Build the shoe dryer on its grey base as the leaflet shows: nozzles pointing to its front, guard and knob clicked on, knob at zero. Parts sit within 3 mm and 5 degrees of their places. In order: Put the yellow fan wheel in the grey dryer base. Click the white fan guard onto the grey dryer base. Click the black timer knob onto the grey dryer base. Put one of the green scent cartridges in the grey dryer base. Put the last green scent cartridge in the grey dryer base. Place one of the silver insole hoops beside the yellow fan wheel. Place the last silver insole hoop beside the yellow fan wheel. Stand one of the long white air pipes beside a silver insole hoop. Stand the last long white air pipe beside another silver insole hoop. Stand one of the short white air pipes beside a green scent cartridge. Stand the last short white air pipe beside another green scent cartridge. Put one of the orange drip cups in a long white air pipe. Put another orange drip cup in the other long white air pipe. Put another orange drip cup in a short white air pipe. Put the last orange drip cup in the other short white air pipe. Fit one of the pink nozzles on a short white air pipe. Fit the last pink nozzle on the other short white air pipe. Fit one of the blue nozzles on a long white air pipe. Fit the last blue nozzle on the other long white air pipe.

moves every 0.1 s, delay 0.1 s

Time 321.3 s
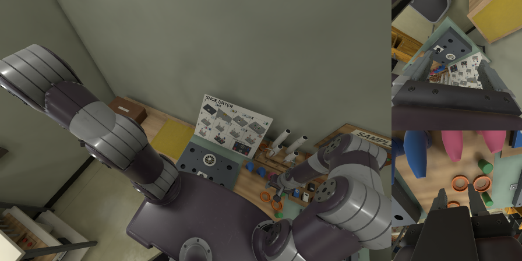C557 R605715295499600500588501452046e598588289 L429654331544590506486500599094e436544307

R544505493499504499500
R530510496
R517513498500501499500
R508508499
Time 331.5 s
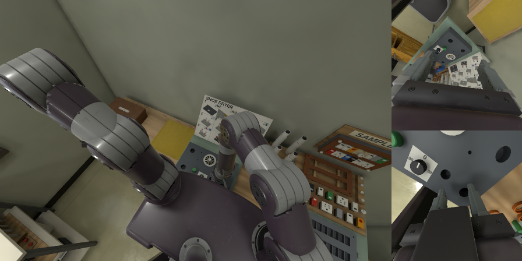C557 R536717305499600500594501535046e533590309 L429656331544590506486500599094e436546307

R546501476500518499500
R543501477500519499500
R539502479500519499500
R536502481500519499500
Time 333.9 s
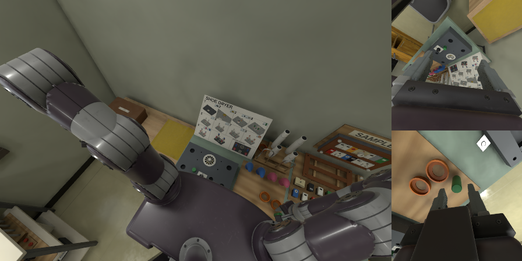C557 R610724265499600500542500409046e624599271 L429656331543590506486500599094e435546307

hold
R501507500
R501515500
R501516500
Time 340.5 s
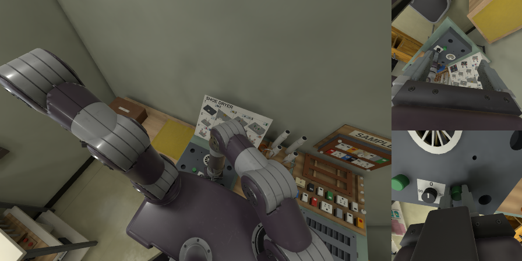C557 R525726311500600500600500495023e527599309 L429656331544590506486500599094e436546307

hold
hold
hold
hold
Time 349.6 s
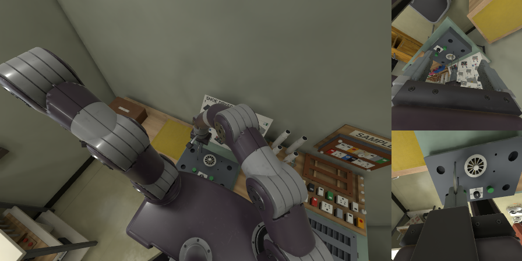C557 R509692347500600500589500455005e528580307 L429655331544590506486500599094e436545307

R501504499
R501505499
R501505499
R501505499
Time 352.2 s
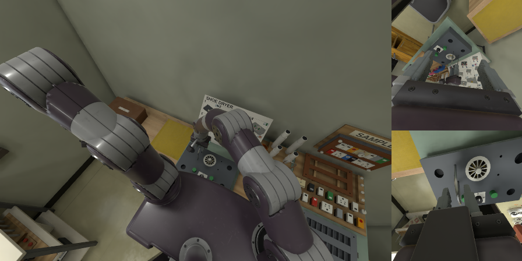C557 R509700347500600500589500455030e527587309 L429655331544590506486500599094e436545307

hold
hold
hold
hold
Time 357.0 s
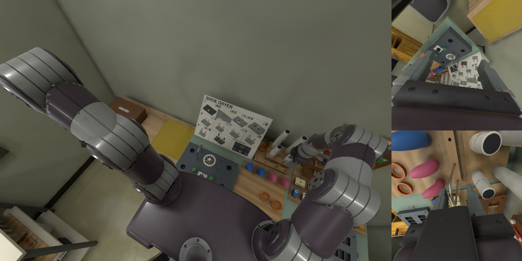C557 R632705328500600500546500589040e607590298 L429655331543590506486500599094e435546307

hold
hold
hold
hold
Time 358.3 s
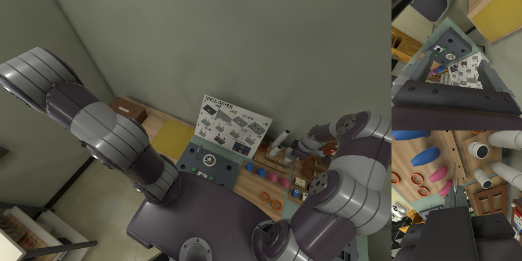C557 R622688329501600501563499578005e599574296 L429655331543590506486500599094e436546307

R465483500500518501500
R465483500500517501500
R465482500500517501500
R464482500500518501500
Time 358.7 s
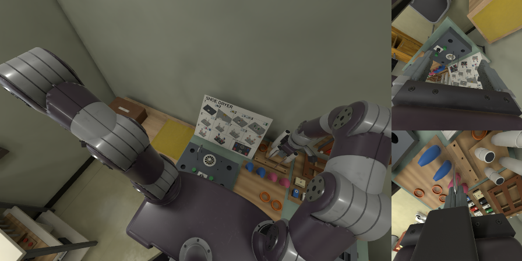C557 R607680329501600501581499558005e589565296 L429656331543590506486500599094e436546307

R464483500500518501500
R463483500500518501500
R462484499500518502500
R462486499500518502500
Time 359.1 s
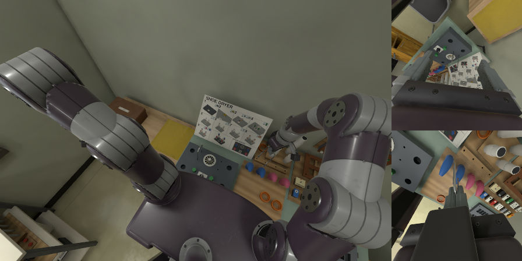C557 R591673330501600501594499533005e579557294 L429656331543590506486500599094e436546307

R462488500500517501500
R461490501500517501500
R460494501500518501500
R460498500500518501500
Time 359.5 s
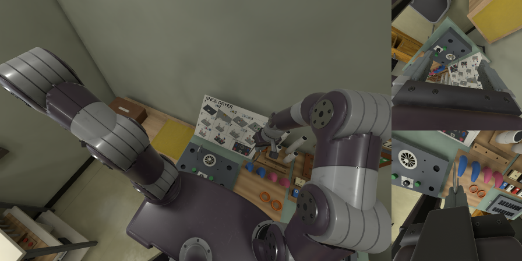C557 R574668330501600500600499507005e568553292 L429656331543590506486500599094e436546307

R460503500500518502500
R460510500500518502500
R460520501500517501500
R460528501500517501500
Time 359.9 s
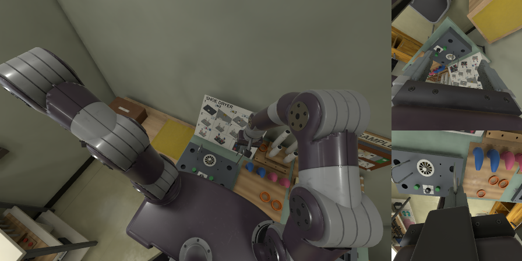C557 R556671331501600500598499480005e558553294 L429655331543590506486500599094e436546307

R462533501501517501500
R466535500501515501500
R476532499501510501500
R488525499501506501500
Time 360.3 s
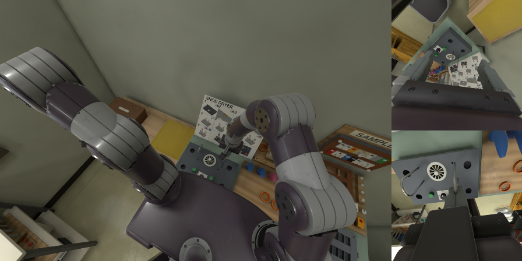C557 R541685331501600500591499458005e548564301 L429656331543590506486500599094e436546307

R496514499
hold
R500500499
hold
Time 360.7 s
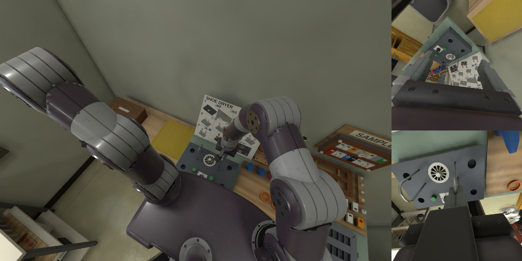C557 R539691331500600500589500455005e545569303 L429655331543590506486500599094e436546307

hold
R500501499
R500502498
R501503498
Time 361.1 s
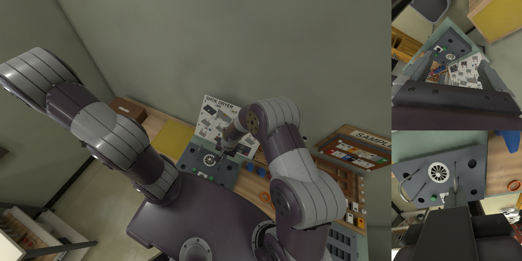C557 R539691331501600500589500455005e545569304 L429656331544590506486500599094e436546307

R501504499
R501505499
R501505499
R500504499
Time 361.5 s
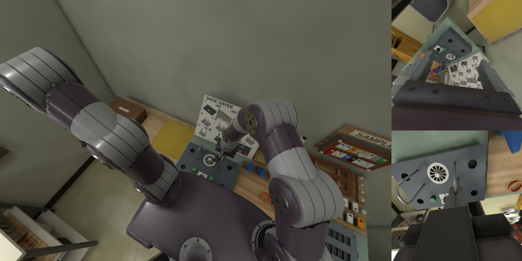C557 R539693331501600500589500455005e544571304 L429655331544590506486500599094e436546307

R500505499
R501505499
R501505499500500501500
R500504499
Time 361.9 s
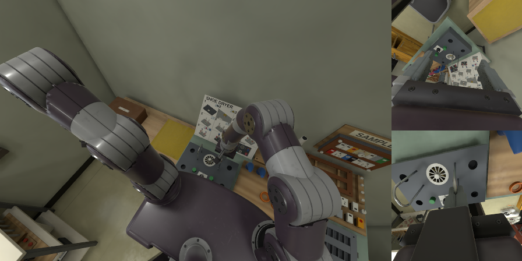C557 R539696331500600500589500455005e544573305 L429655331544590506486500599094e436546307

R500505499
R501505499
R501505499
R500505499
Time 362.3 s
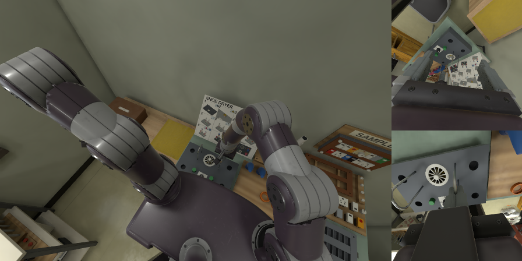C557 R539698331500600500589500455005e544575306 L429655331544590506486500599094e436546307

R500505499
R501505499
R501505499
R501499499
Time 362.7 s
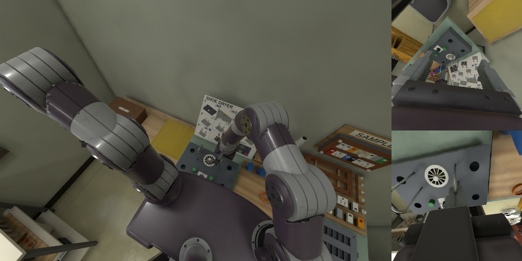C557 R539700331500600500589500455005e544577307 L429655331544590506486500599094e436546307

hold
hold
hold
hold
hold
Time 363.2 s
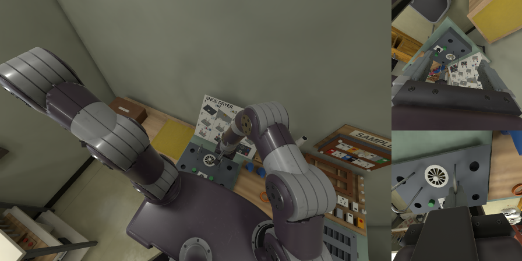C557 R539700331500600500589500455005e544577307 L429655331544590506486500599094e436546307

R500499499500500500525
hold
hold
hold
hold
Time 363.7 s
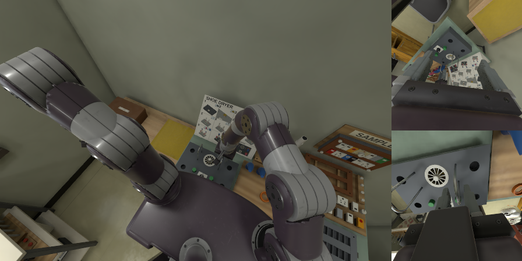C557 R539700331500600500589500455030e544577307 L429655331544590506486500599094e436546307

hold
hold
hold
hold
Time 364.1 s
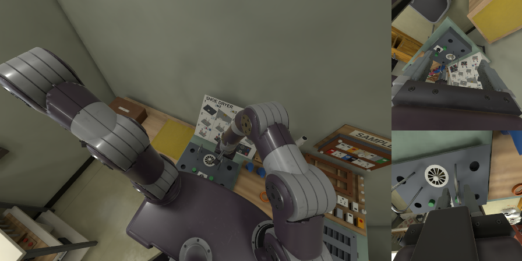C557 R539700331500600500589500455030e544577307 L429655331544590506486500599094e436546307

R503487499
R508475501501501500500
R518473505502502500500
R529477508502503500528
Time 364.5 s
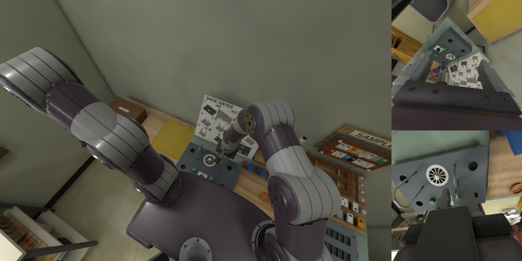C557 R540695331500600501589501454030e546573305 L429656331544590506486500599094e436546307

R541484513503504500500
R550490517504504500500
R553494518504504499500
R554495518504504498500
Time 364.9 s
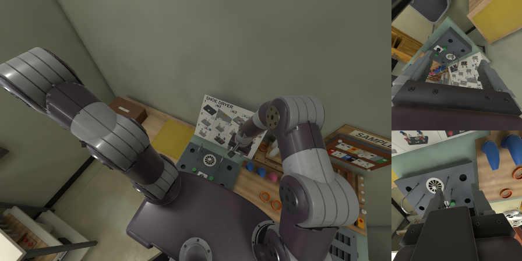C557 R557688337499600505586503450058e558567304 L429655331544590506486500599094e436546307

R555495517504503497500
R554495517505502497500
R555495517505502497500
R555495517504501496500
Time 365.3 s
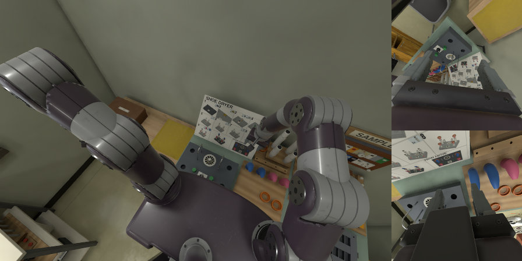C557 R579686345502599512584505446058e572568304 L429655331544590506486500599094e436546307

R555495517504500496500
R554495517504500496500
R554494517504499495500
R554495516504498495500
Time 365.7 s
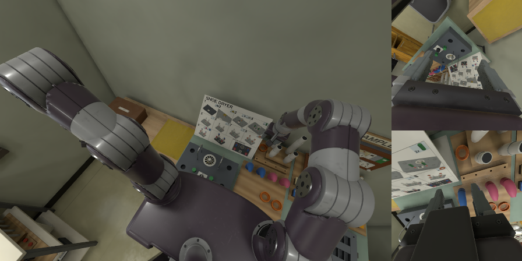C557 R603684353506598517584504446058e583572303 L429655331544590506486500599094e436546307

R551497515503498495500
R544500514502498495500
R532507511
R518512508502500498500
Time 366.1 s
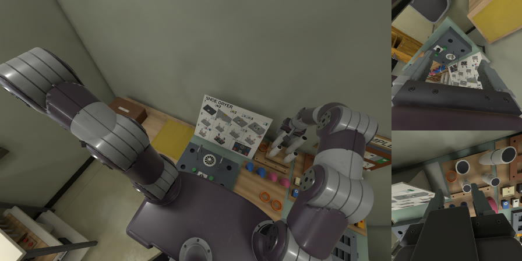C557 R624683360511597521586501449058e593579303 L429655331544590506486500599094e435546307

R508508504
hold
R500500499
hold
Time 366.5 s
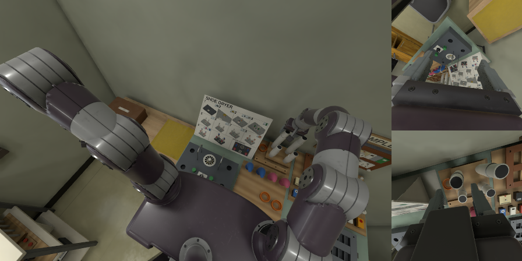C557 R629686363513597522586500449058e595584304 L429655331544590506486500599094e435546307

R501501499
R503509501
R505518504
R506524506
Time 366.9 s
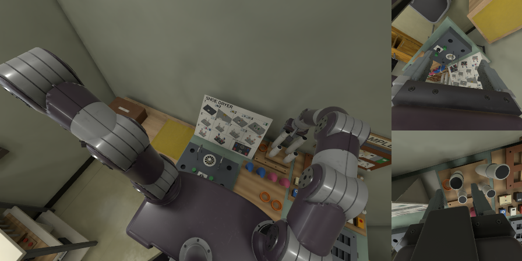C557 R630688363513597522586500449058e596586305 L429655331544590506486500599094e436546307

R505526506
R504525505
R503522504
R502517503
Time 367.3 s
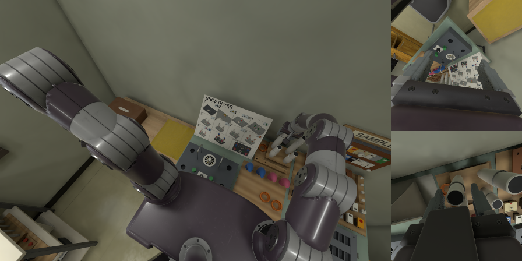C557 R631700366513597522586500449058e597599307 L429655331543590506486500599094e435546307

R502512501
R501506500
hold
hold
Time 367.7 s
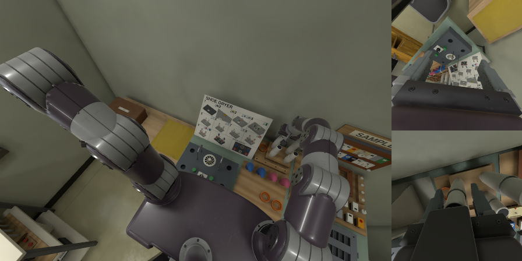C557 R632705367513597522586500449058e598605308 L429655331544590506486500599094e435546307

R500499499500500500460
R500499499500500500460
R500500499500500500460
R500500499500500500490
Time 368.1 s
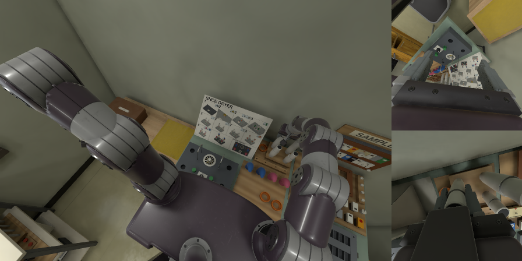C557 R632705367513597522586500449035e598605308 L429655331544590506486500599094e436546307

R500500499500500500490
R500500498500500500490
hold
hold
R501500499
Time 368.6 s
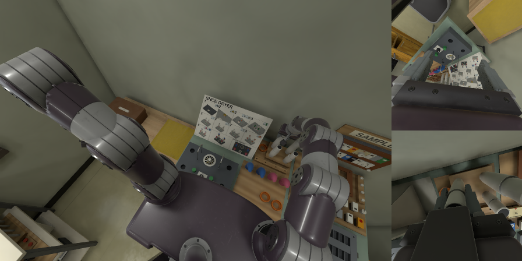C557 R632705367513597523586500449035e598605308 L429656331544590506486500599094e436546307

hold
hold
hold
R500486499
R500470499
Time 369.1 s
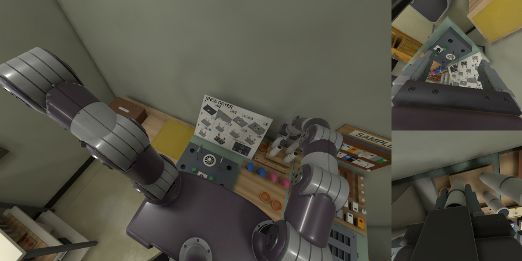C557 R632705367513597522586500449035e598605308 L429656331544590506486500599094e436546307

R500455499
R498448498500499500500
R490446496500498500500
R481448493500497500500
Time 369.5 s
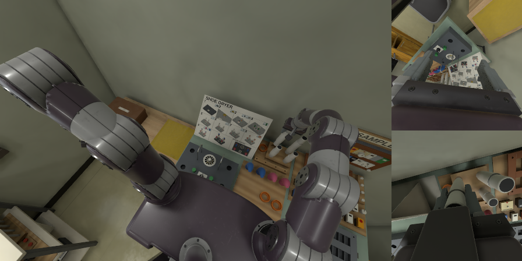C557 R632689367513596523586500449035e596591306 L429656331544590506486500599094e435546307

R471456491499496501500
R462463489499494501500
R456471487499493501500
R452477486500492501500
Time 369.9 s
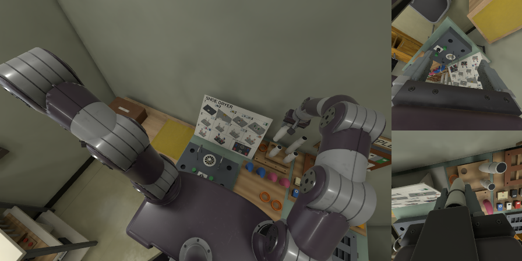C557 R620669364512596524589500455035e588571301 L429656331544590506486500599094e435546307

R449483485500490501500
R448487485499490500500
R448488486499489500500
R447489487500488501500
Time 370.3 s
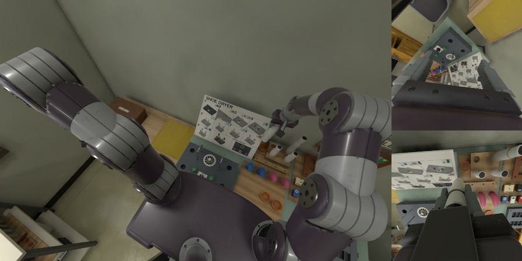C557 R598662358509596525595499467035e577558296 L429656331544590506486500599094e436546307

R446489488500488501500
R446489490499487501500
R446489492499487501500
R445489494500486501500
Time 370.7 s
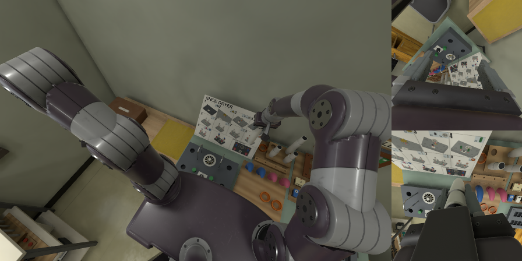C557 R575657354505596526599499485035e565551291 L429656331543590506486500599094e436546307

R445489495500486501500
R445490496500486501500
R444489499500485501500
R445489501500486501500
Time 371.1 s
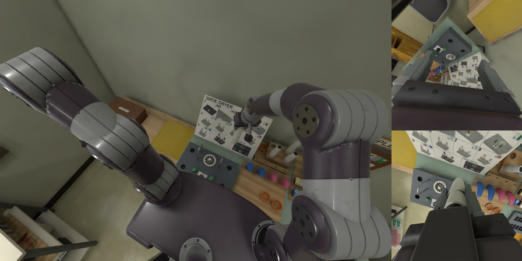C557 R551653352500597526600499506035e555548288 L429656331543590506486500599094e436546307

R445489502500486501500
R446490503500487501500
R445493504500487501500
R446498504500487501500
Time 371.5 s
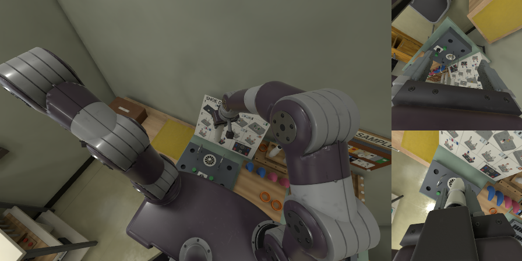C557 R527649353495597525597499526035e545548287 L429655331543590506486500599094e436546307

R448506504500489502500
R452514504501490502500
R463525503501492501500
R474535502501495501500
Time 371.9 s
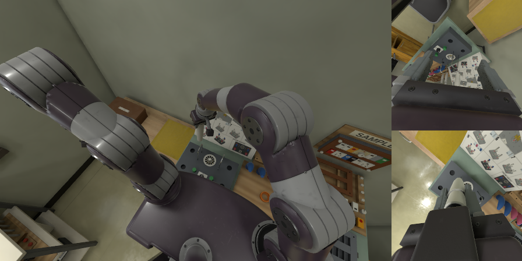C557 R505652355490597523591500542035e535554291 L429656331543590506486500599094e436546307

R485544501501497501500
R494550500
R499553500
R501551499
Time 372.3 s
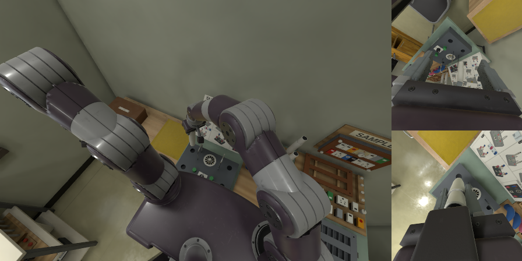C557 R497671356489597523589500546035e528567298 L429655331543590506486500599094e437545307

R501542499
R501531499
R501516499
R501504499
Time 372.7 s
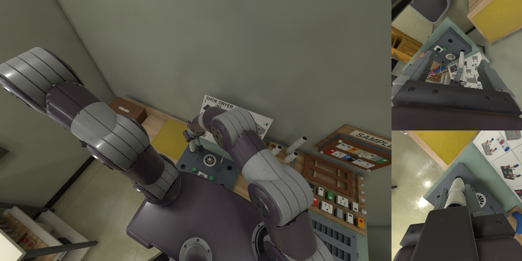C557 R497690356488597523589500547035e525580303 L429655331543590506486500599094e437545307

hold
hold
hold
R500500500
R500501501
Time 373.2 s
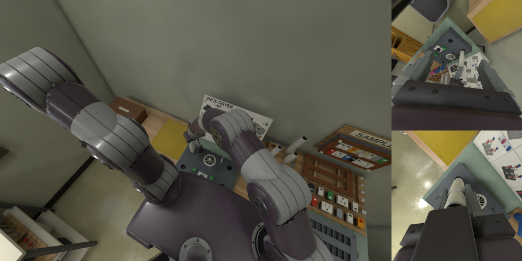C557 R497691356488597523589500546035e525581304 L429655331544590506486500599094e436545307

R500502502
R501503502
R501503500
R501504499
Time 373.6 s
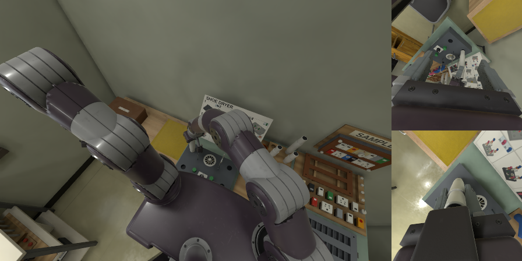C557 R497692357488597523589500546035e525582304 L429655331544590506486500599094e437545307

R501505499
R501505499
R500504499
R500504499
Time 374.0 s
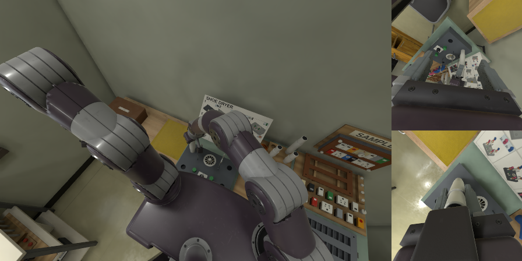C557 R497695357488597523589500546035e525584305 L429655331544590506486500599094e436545307

R501505499
R501505499
R501505499
R501504499
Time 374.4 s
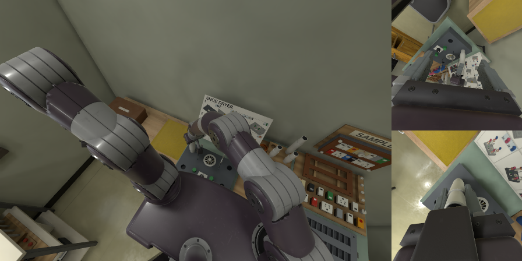C557 R497697357488597523589500546035e524586305 L429655331544590506486500599094e436545307

R501504499
R501504499
R501505499
R500505499
